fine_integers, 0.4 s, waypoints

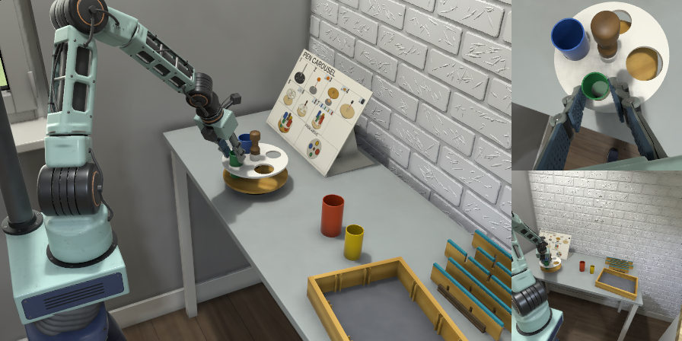R 502 290 132, 41 25 -88, 52 -86 0, 38. Base. Camera -19 -1025 958, 35 77 -53, 91 -41 0
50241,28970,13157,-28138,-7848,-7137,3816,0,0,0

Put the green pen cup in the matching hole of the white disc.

50191,28957,12272,-28128,-7846,-7133,3058,-16,6,0
